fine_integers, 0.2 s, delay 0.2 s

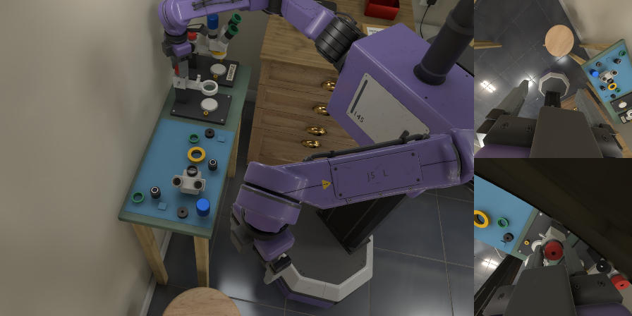R 381 -582 168, 0 0 -100, 1 -100 0, 41. L 576 113 405, 0 0 -100, 0 -100 0, 94. Camera 749 259 1012, -34 -44 -83, -85 53 6
38119,-58249,16779,-31378,-96,5,4106,57575,11289,40511,-31410,-3,-5,9400

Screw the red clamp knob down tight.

38123,-58273,16754,-27102,-15878,-105,4106,57586,11313,40491,-31412,-15,0,9400
